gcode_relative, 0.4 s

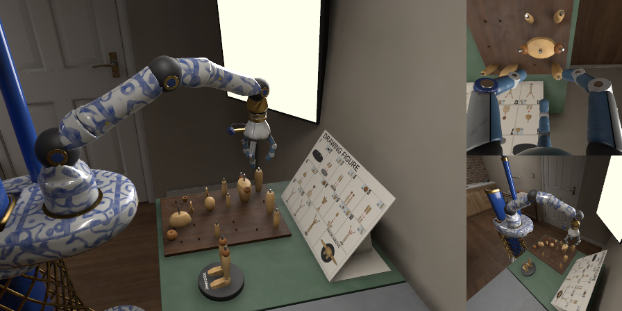R 641 157 179, -1 -1 -100, 52 85 -1, 66, tips 0 -41 147, 36 21 147, -36 20 147. Base. Camera 332 -933 828, 18 85 -49, 98 -21 -2

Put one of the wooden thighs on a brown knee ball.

G91 G1 X17.2 Y31.8 Z-32.4 A0.1 B0.1 C1.2 S66.8
